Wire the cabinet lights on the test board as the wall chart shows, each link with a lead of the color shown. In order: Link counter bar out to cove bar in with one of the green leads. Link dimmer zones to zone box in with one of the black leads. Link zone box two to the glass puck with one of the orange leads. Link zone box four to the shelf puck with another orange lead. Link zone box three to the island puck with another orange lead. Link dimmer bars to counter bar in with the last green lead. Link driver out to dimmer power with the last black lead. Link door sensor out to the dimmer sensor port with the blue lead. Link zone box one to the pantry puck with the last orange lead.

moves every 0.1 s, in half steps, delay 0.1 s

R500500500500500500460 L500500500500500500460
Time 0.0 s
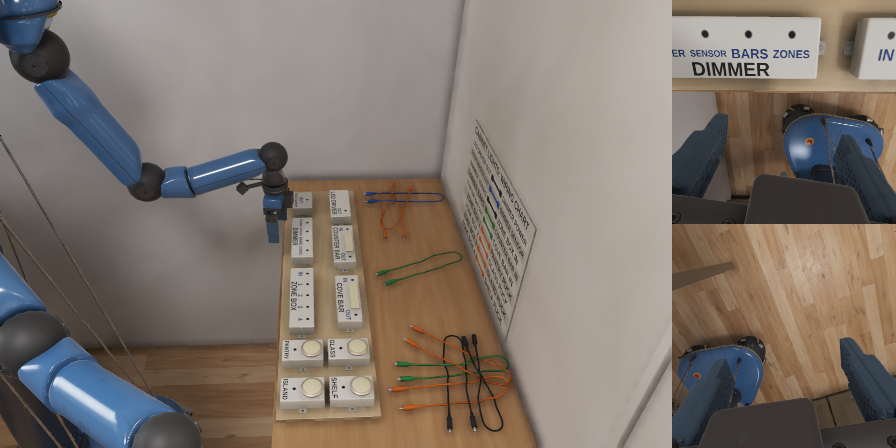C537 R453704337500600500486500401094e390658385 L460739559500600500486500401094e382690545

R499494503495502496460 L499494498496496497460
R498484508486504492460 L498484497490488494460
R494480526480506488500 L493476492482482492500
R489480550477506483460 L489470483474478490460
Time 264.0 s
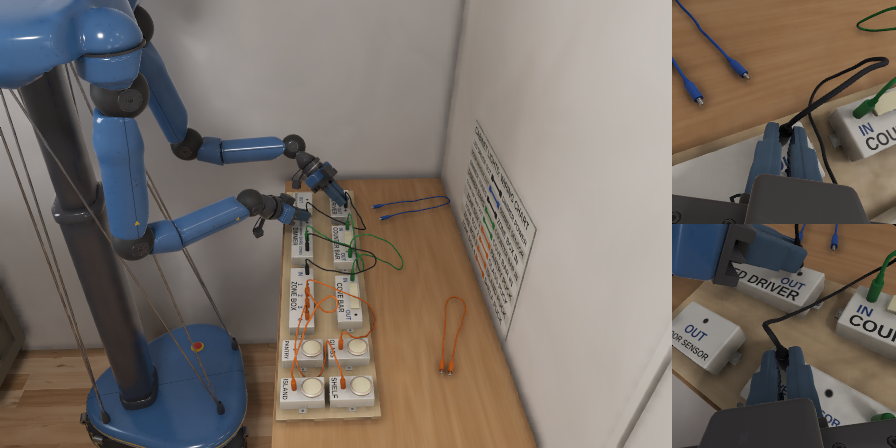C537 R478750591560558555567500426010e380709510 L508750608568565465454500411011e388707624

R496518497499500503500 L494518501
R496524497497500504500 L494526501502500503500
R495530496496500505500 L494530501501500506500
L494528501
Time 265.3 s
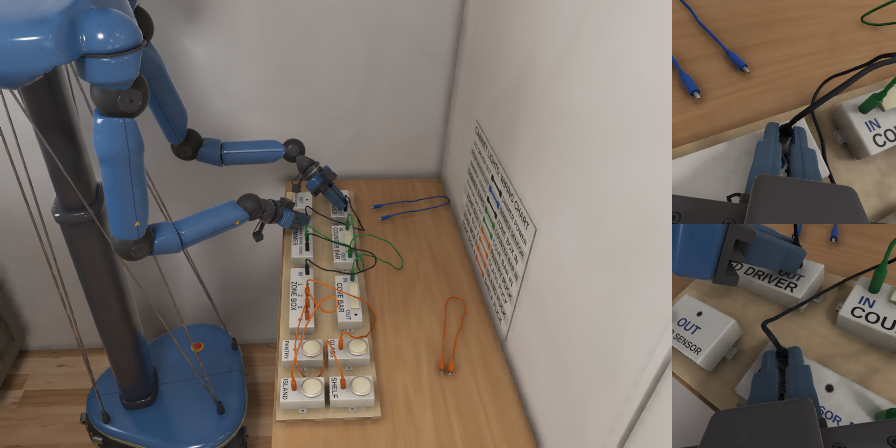C537 R478753591561558555567500426009e380709510 L507753608568565465454500411011e388707624

hold
hold
L500500500
hold
hold
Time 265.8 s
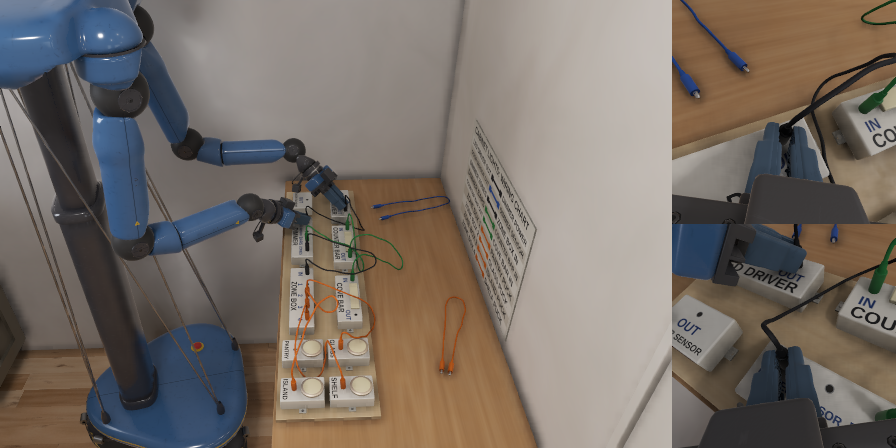C537 R478753591561557555567500426009e380709510 L507753608567565465454500411011e388707624

hold
R501498502500498500510 L500500500500500500510
L500500500500500500509
R501498502502500499500
hold
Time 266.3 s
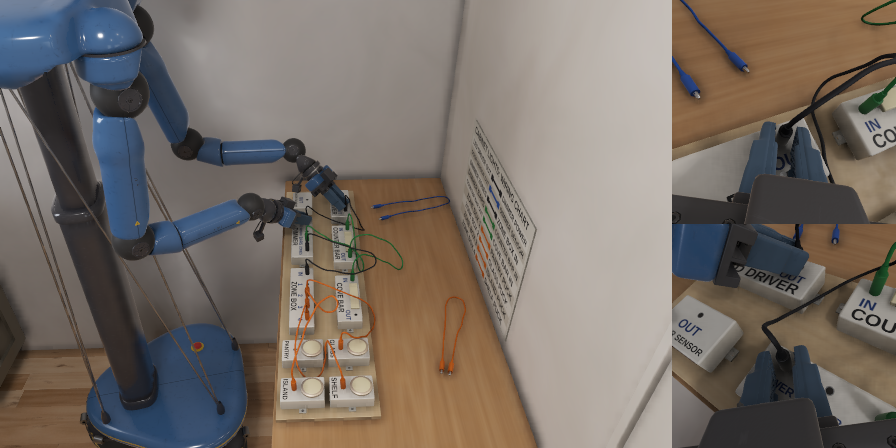C537 R478752591560557555568500426019e380709510 L508752608568565465454500411021e388707624

R497500499 L498500501
R486492487498500501500 L487492505
R468480472 L473480513501500502500
R460464461505504509500 L461466520
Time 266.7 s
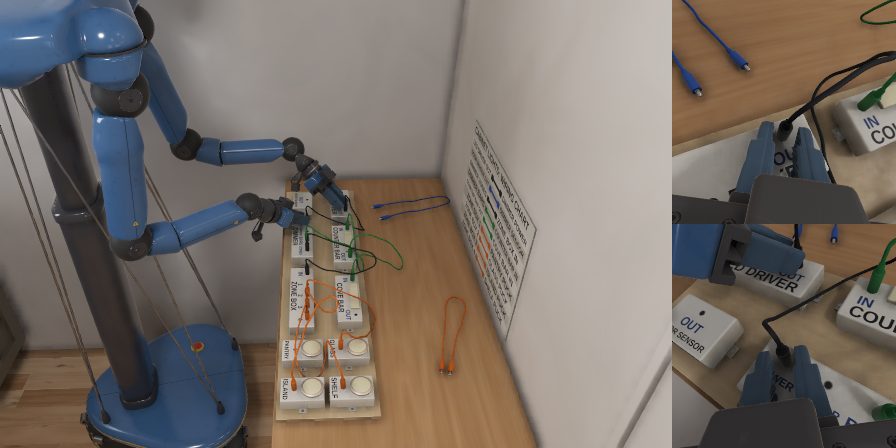C537 R476751589560558555568500426019e379709509 L506751609567565465454500411020e387707624

R461446458514510517500 L452456524501498502500
R478438457522516531500 L454440516505494509500
R503436455530522545506 L461424503510490517506
R528438443533526551500 L457422489512484525500
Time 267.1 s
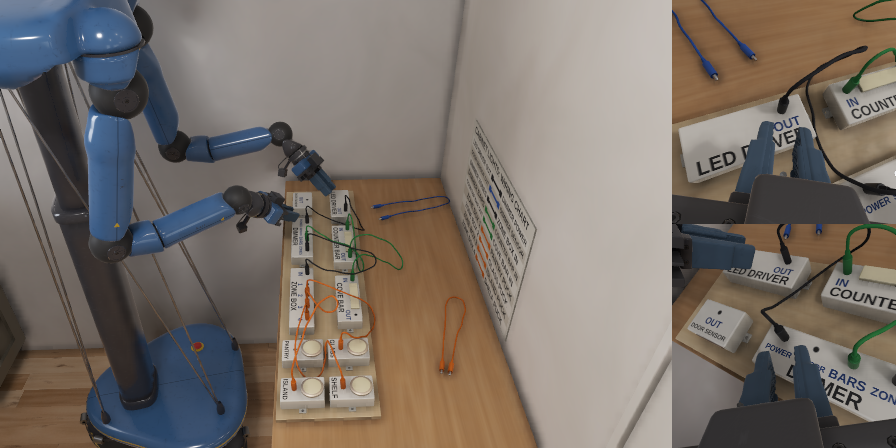C537 R470739580555561557558521422019e369707505 L495740613565569469457500410020e379709624

R544442430532526553500 L448430481512476530500
R547450416530524554500 L441444476513468532500
R548458405529520552500 L435456474513460532500
R548470405528514555500 L443468475512456530500
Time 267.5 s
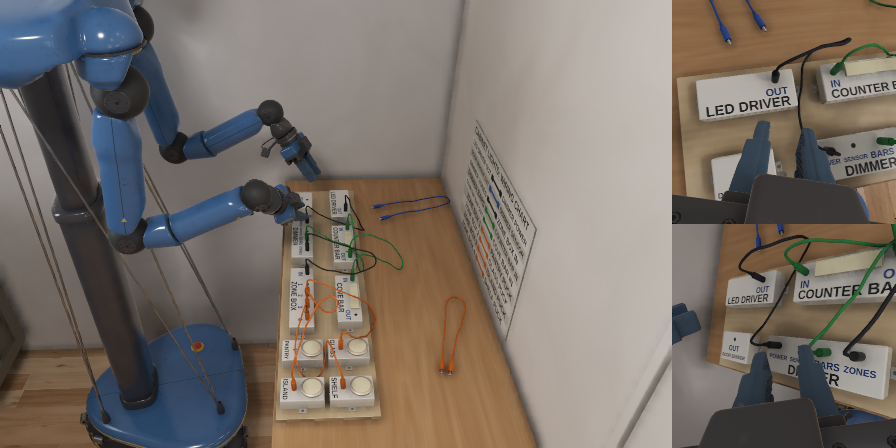C537 R479727563540566564527558423025e376709515 L483726609552584488476501403026e380709622

R546478415529504557500 L456480479512454525500
R537486438526494552500 L473490485512456518500
R524492464521488546500 L486498492510462513500
R510496485512490530500 L495498496507476508500
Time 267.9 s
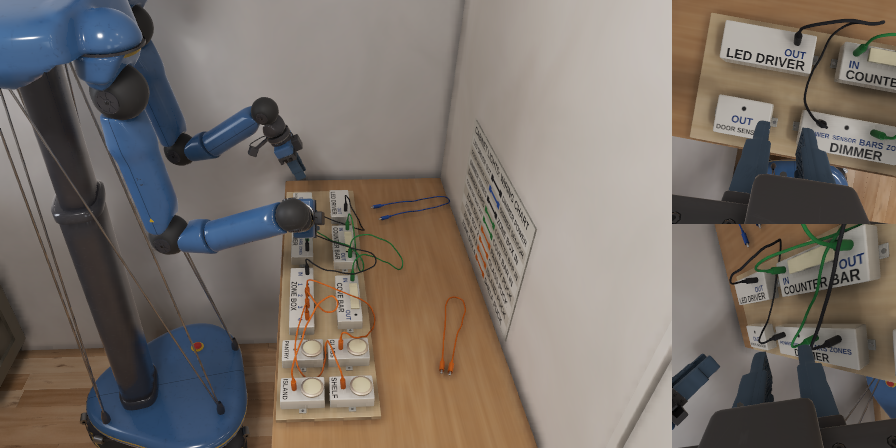C537 R487723547514562577499578437025e400709516 L475722605538592511509509401026e385708618

R503498496504496511500
hold
hold
hold
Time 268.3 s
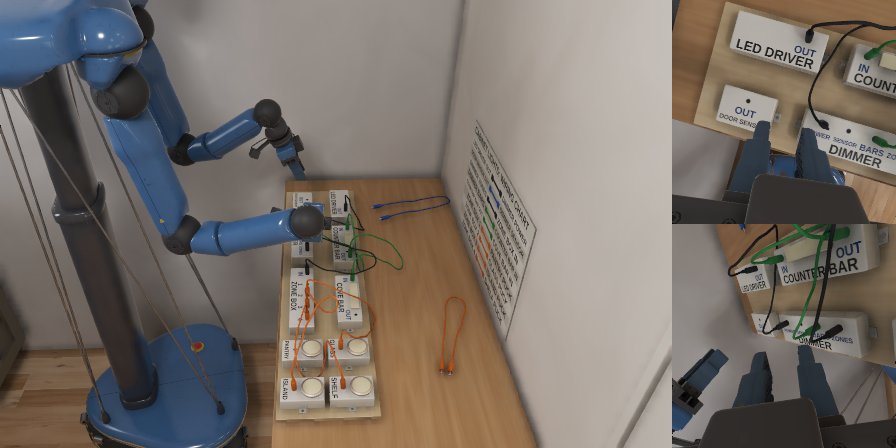C537 R487723546506560579494580440025e408708514 L474722604535592516515511402026e388707616

hold
hold
L502502499
R502500499
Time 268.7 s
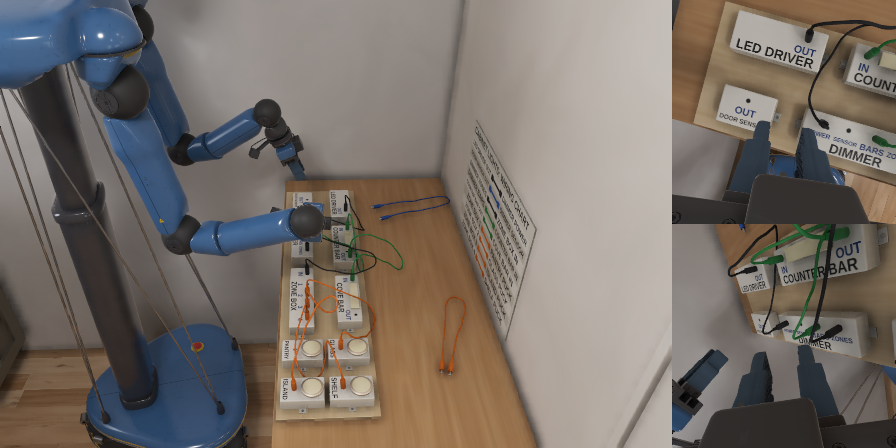C537 R488723546506561579494580440025e408708514 L475722604535592516515511402026e388707616

hold
hold
hold
hold
B503500501
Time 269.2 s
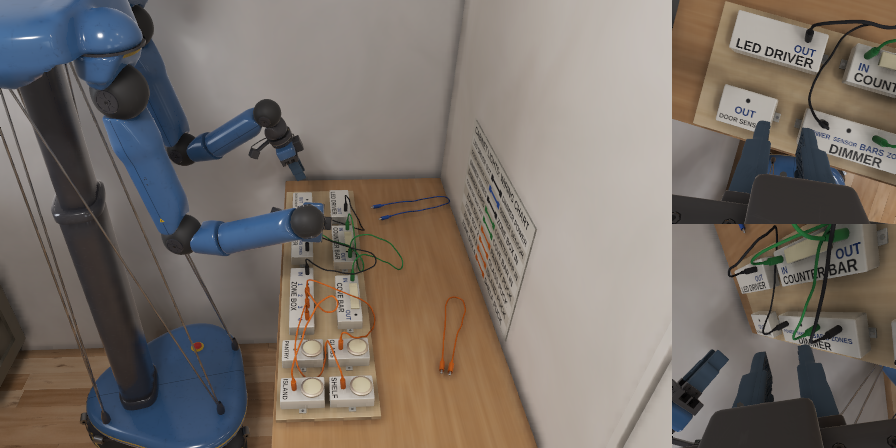C537 R488723546506561579494580440025e408708514 L474722604535592516515511402026e388707616

B508499503
R501500502 B514498505
B518497506
B522497508
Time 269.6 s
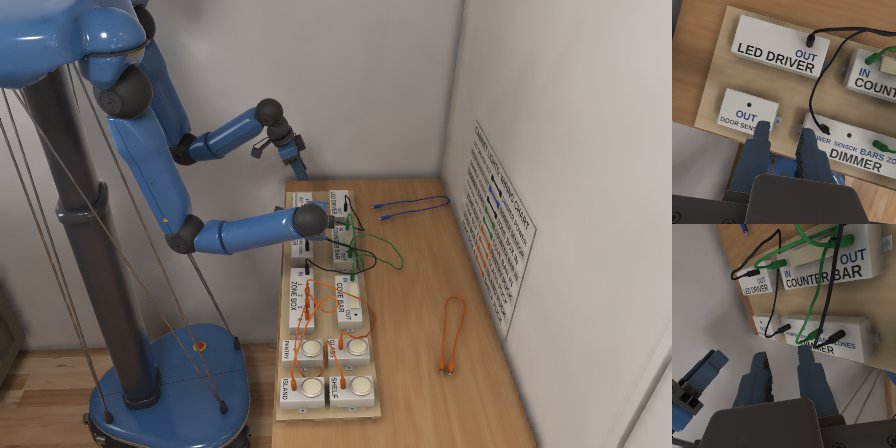C537 R491722548506561579495580440025e412708515 L477722606535592516516511402026e390707616

B526497509
B529496510
B531496512
B534496513
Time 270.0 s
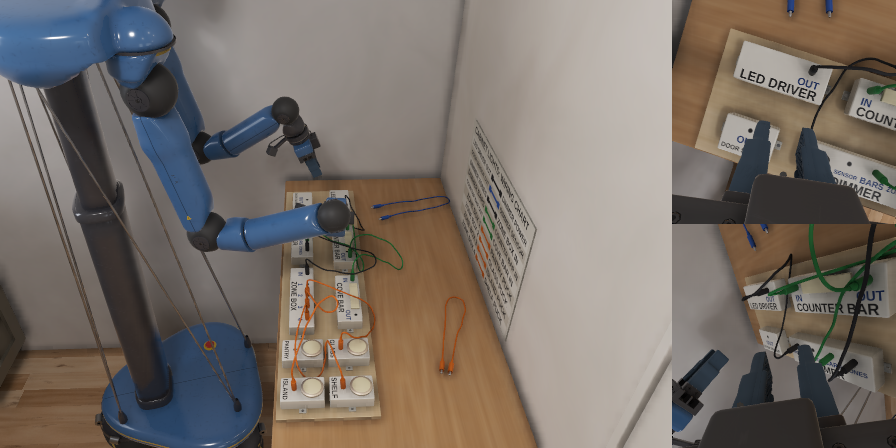C537 R503723552503561580496580440025e425708518 L488722610534592517519511402026e400707618

B536496513
B537495513
B537495513
B537495513
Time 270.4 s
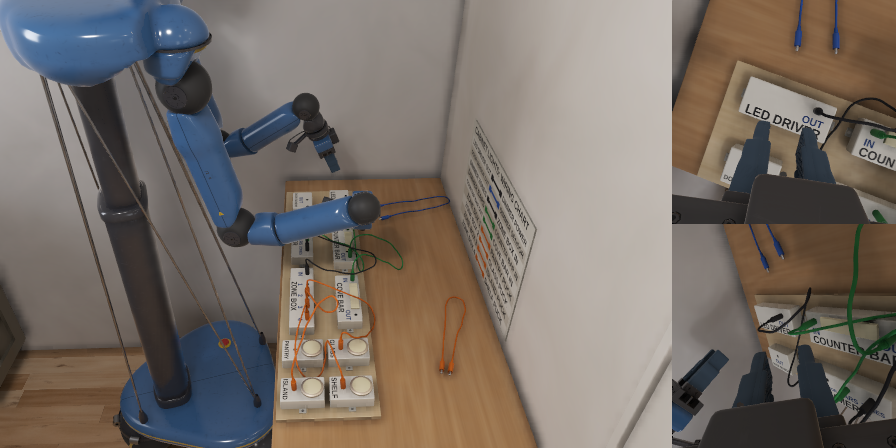C537 R517723559501561580498580439025e442708522 L499722616534592518522511403026e414707622

B536496513
B535496513
B533496512
B530496511
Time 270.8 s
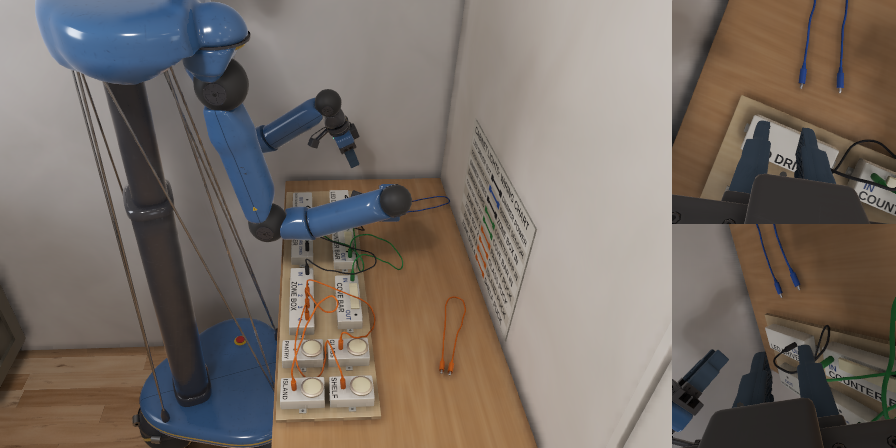C537 R535723569497561580501580439025e460708528 L516722625533592520526511404026e428707626

B527497510
B524497508
B520497507
B515498506
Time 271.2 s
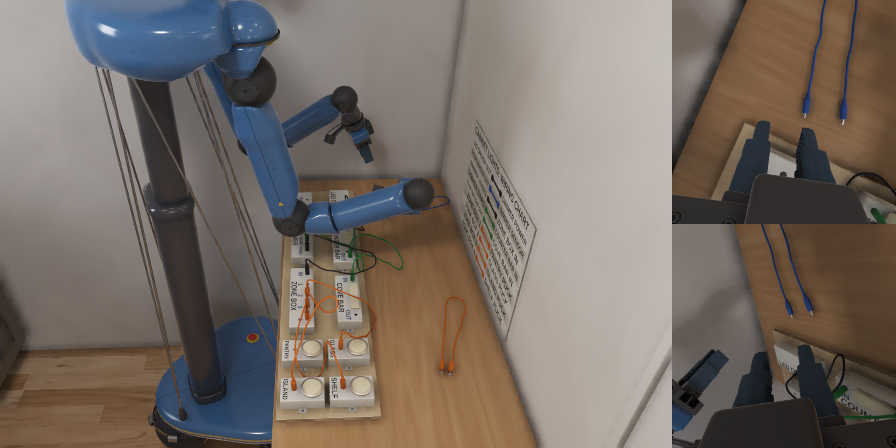C537 R548723576494561579503580439025e474708532 L526722631532592520529511405026e438707630

B510499504
B506499502
hold
hold
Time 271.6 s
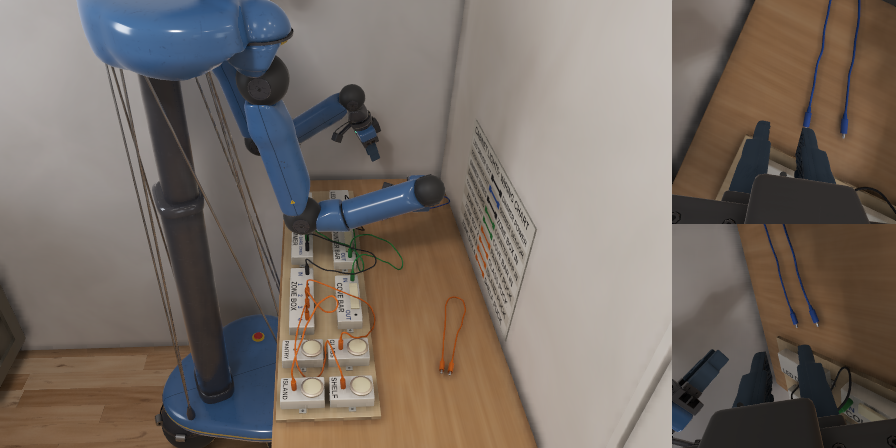C537 R553723579493561579503580439025e479708534 L530722634532592521531511405026e442707631

hold
hold
hold
L510518497488502507500
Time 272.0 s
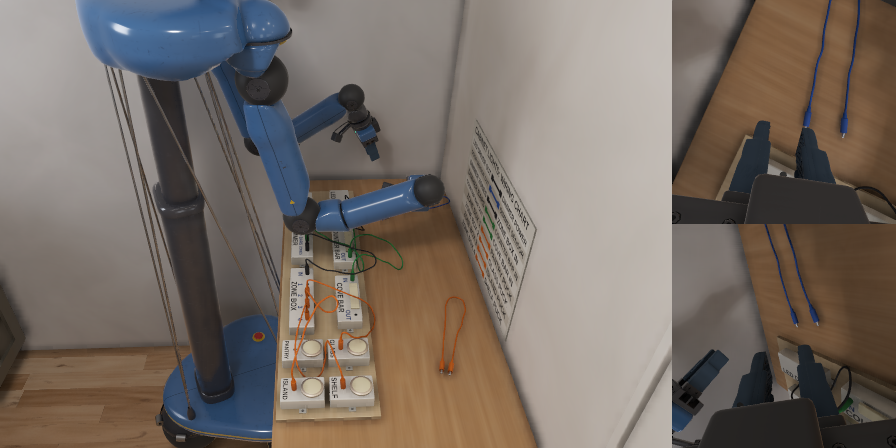C537 R552723578493561579504580440025e479708534 L530722634532592521531511405026e442707631

L520540491476504515500
L531564485473504526500
L536582482473504538500
L532584484476502543500
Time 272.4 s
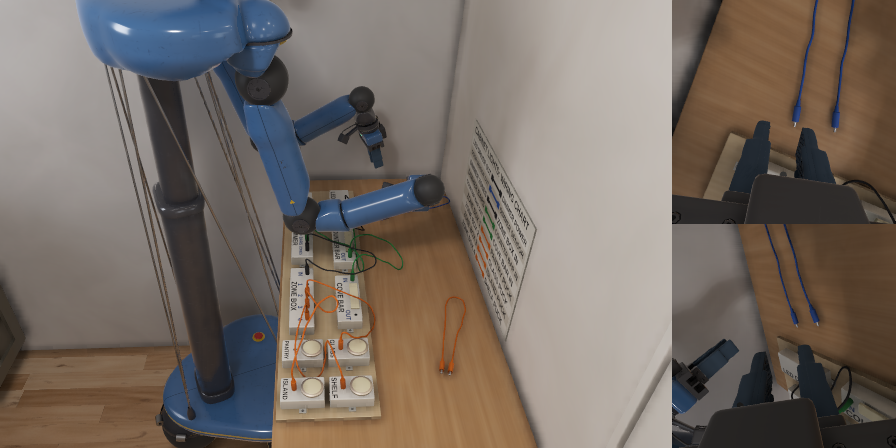C537 R552723578493561579504580440025e479708534 L534731632521597507528501404026e449705632

L524578486479500544500
L512566489483500544500
L501552493489500543500
L494542494494498538500
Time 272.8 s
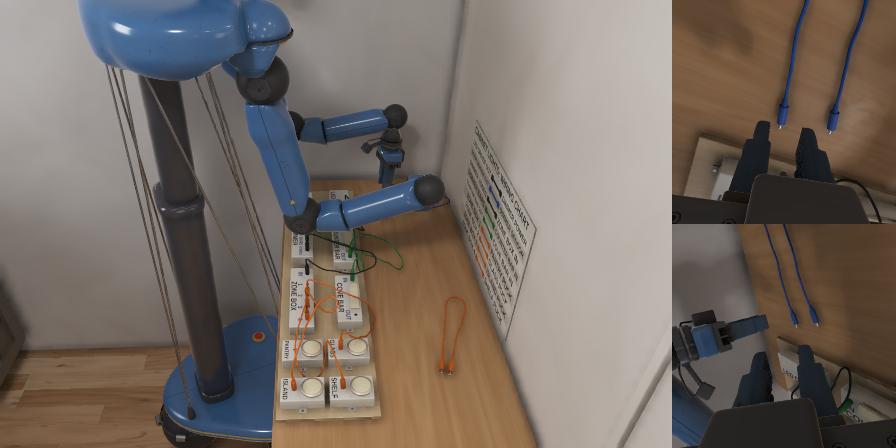C537 R553723578493561579504580439025e479708534 L539747629491599492528495404026e467696634

L495538496497498531500
L496530497499498523500
L495520498500498516500
L496512500
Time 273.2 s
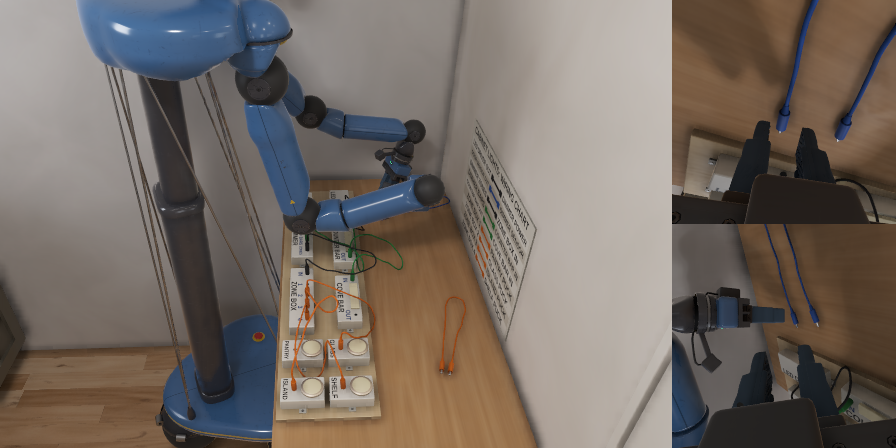C537 R553723578493561579504580439025e479708534 L539757628463592487530499405026e483684635

hold
L498500501500500500500
hold
hold
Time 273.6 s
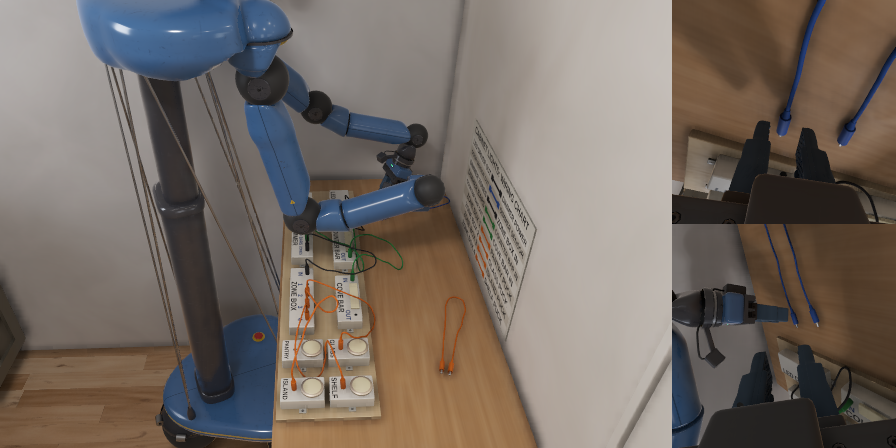C537 R552723578493561579504580440025e479708534 L538758628460591487531500405026e485681635

hold
hold
hold
L497498499
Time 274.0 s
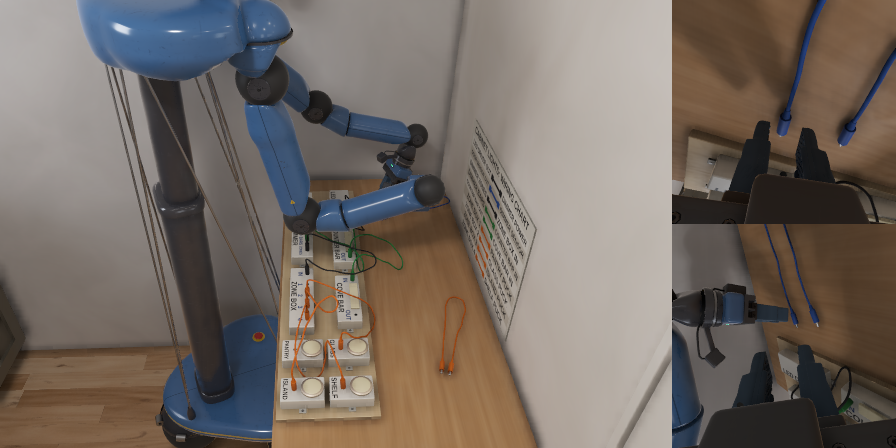C537 R553723578493561579504580440025e479708534 L538758628460591487531500405026e485681635

hold
hold
hold
L495512498
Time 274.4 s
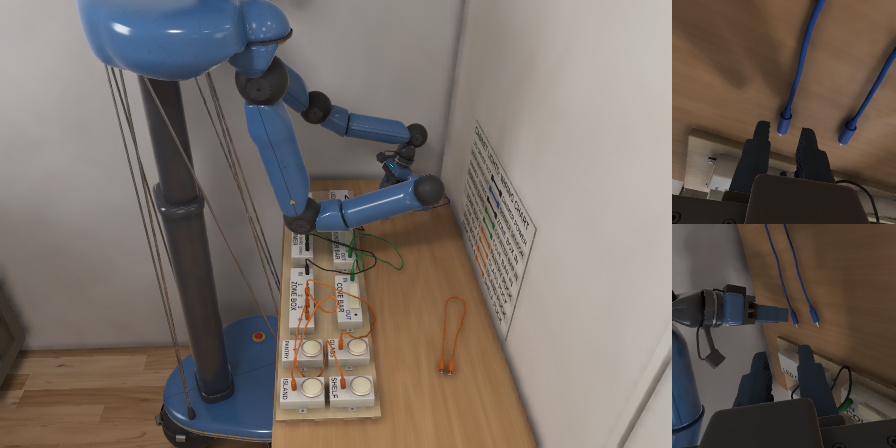C537 R552723578493561579504580440025e479708534 L538758628460591487531500405026e485682635

L491522496
L488526495
L489524497
L490518499
